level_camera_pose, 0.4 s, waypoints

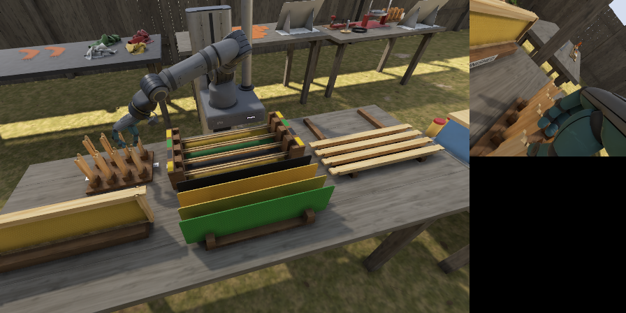R -367 449 545, -13 99 -3, -96 -14 -24, 20, tips 13 23 105, 18 56 105, 3 56 105. Base. Camera 613, -2 69 72, 100 3 0
R408612386487599497404486476020t500500500i500500500m500500500 B500500500

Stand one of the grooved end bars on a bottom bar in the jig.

R408620386487599497404486476020
